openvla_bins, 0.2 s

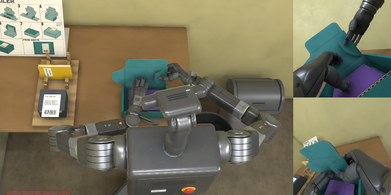R 62 -104 1739, -93 20 31, -3 -87 49, 12, tips 15 32 123, 21 59 124, 4 60 124, -12 60 121, -28 60 110. L -13 -32 1783, 11 -27 96, -17 94 28, 70, tips 16 -6 122, 21 -91 125, 5 -90 125, -12 -90 121, -27 -93 108. Base. Camera 2420, 5 -49 -87

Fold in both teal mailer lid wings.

128 128 128 128 128 128 1 128 131 127 128 127 128 128 127 128 128 127 128 128 128 128 128 128 128 128 128 128 222 128 128 128 128 128 128 127 128 128 128 127 128 128 128 128 128 128 128
